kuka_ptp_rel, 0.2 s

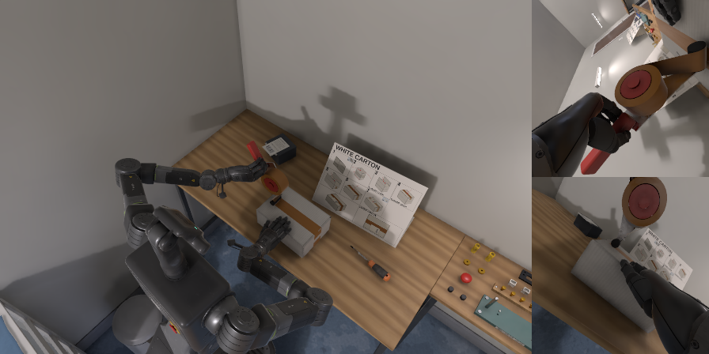R joints 54 16 -99 110 -11 -87 93, 414 48 848, 41 7 -91, 90 15 42, 31, tips 55 104 74, 27 145 95, 4 155 100, -18 146 96, -40 123 85. L joints 61 71 -79 117 -73 -22 68, 539 222 1095, 100 2 -1, -2 97 -23, 16, tips 18 -32 124, 21 -65 126, 4 -61 123, -12 -56 120, -28 -59 108. Torso joints 329. Base. Camera -134 -522 2273, 42 45 -78, 70 -71 -3

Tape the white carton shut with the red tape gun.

R: GRIP(16.3)
R: SET_index({index_x 0.1, index_y -1.7, index_z 1.0})
R: SET_middle({middle_x 1.1, middle_y -2.2, middle_z 1.4})
L: PTP_REL {A1 -1.07, A2 1.60, A3 1.19, A4 -1.04, A5 -6.94, A6 0.64, A7 7.49}
L: GRIP(1.5)
